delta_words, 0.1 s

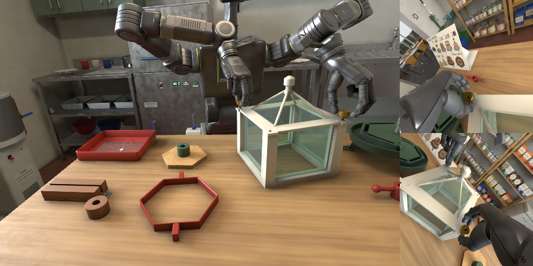R 119 207 732, -1 100 0, 28 0 -96, 31, tips 15 24 124, 24 70 125, 6 70 125, -10 40 64, -22 39 58. L 359 206 571, -1 100 0, -64 -1 77, 31, tips 15 -24 124, 24 -70 125, 6 -70 125, -10 -40 66, -22 -39 59. Base. Camera 399, -3 39 92, 100 7 0

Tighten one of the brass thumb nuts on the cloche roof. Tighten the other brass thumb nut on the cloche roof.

R left 1 down 1 near 1 ccw 23 close 1t500500500i500500500m500499500r500500502l500500501 L left 1 down 2 ccw 28 open 1t500500500i500500500m500500500r500500500l500500500 B500500500
